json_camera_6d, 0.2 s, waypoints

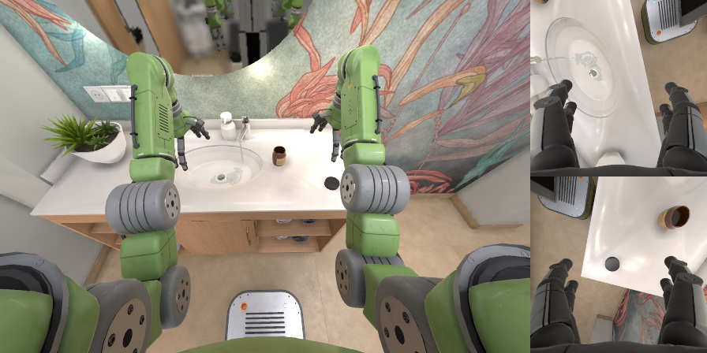R 220 -122 653, -3 59 81, -35 -76 54, 126, tips 18 -74 147, 18 74 147, -18 74 147, -18 -74 147. L -251 -92 631, 5 58 81, -32 78 -54, 126, tips 18 74 147, 18 -74 147, -18 -74 147, -18 74 147. Camera 728, 0 -60 -80
{"right": {"position": [0.220, -0.122, 0.653], "rotation": [-0.937, 0.264, -0.227, -0.347, -0.764, 0.544], "gripper": 0.126, "thumb": [0.018, -0.074, 0.147], "index": [0.018, 0.074, 0.147], "middle": [-0.018, 0.074, 0.147], "ring": [-0.018, -0.074, 0.147]}, "left": {"position": [-0.251, -0.092, 0.631], "rotation": [0.946, 0.232, -0.225, -0.319, 0.782, -0.536], "gripper": 0.126, "thumb": [0.018, 0.074, 0.147], "index": [0.018, -0.074, 0.147], "middle": [-0.018, -0.074, 0.147], "ring": [-0.018, 0.074, 0.147]}}

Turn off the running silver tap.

{"right": {"position": [0.220, -0.122, 0.653], "rotation": [-0.937, 0.264, -0.227, -0.347, -0.764, 0.544], "gripper": 0.126, "thumb": [0.018, -0.074, 0.147], "index": [0.018, 0.074, 0.147], "middle": [-0.018, 0.074, 0.147], "ring": [-0.018, -0.074, 0.147]}, "left": {"position": [-0.251, -0.092, 0.631], "rotation": [0.946, 0.232, -0.225, -0.319, 0.782, -0.536], "gripper": 0.126, "thumb": [0.018, 0.074, 0.147], "index": [0.018, -0.074, 0.147], "middle": [-0.018, -0.074, 0.147], "ring": [-0.018, 0.074, 0.147]}}
